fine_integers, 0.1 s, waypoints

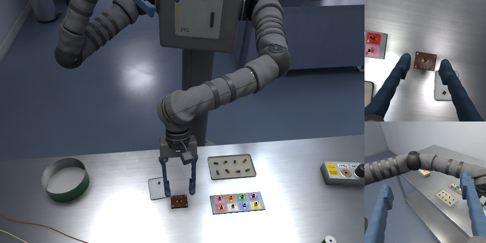R 336 -75 1333, 36 90 -25, 93 -36 7, 124. L 722 36 963, 38 10 -92, 26 -97 0, 54. Camera 1153 109 1705, -68 -11 -72, -16 99 1
33612,-7542,133296,-16774,-12253,-13672,12400,72183,3619,96343,-30038,-3893,-6094,5400

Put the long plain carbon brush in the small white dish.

33616,-7539,133295,-16775,-12254,-13671,12400,72562,3584,95174,-30059,-3842,-6223,4357
